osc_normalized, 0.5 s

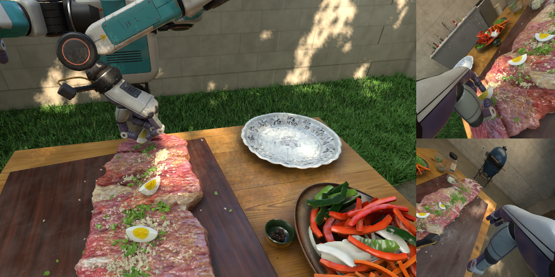R 588 -146 1111, 0 0 -100, 100 0 0, 93, tips 15 -10 122, 21 103 119, 4 105 123, -13 105 119, -28 101 98. L 508 54 899, -1 0 -100, -32 -95 0, 2, tips 18 -31 104, 19 -63 104, 7 -32 73, -8 -29 66, -17 -31 59. Camera 1030 100 1250, -81 16 -57, 20 98 0

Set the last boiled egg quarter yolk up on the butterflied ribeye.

[-0.003, 0.007, 0.002, 0.000, 0.000, 0.001, -1.00, 0.000, 0.000, 0.000, 0.000, 0.000, 0.000, 0.000, 0.000, 0.000, 0.000, 0.000, 0.000, 0.000, 0.000, 0.000, 0.007, -0.051, -0.017, 0.000, 0.002, -0.017, 0.99, 0.000, 0.000, 0.000, 0.000, 0.000, 0.000, 0.000, 0.000, 0.000, 0.000, 0.000, 0.000, 0.000, 0.000, 0.000]
